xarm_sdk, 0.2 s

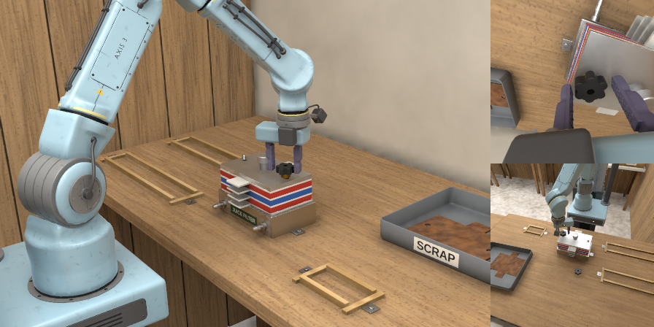R 530 -34 141, 1 0 -100, -48 88 -1, 47. Base. Camera -273 -1059 634, 52 78 -35, 82 -57 -5
arm.set_servo_cartesian([530.3, -34.2, 140.5, -179.6, 0.2, -151.2])
arm.set_gripper_position(556)
base.move(0.0, 0.0, 0.0)

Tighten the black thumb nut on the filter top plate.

arm.set_servo_cartesian([538.6, -28.3, 140.5, -179.6, 0.2, -123.2])
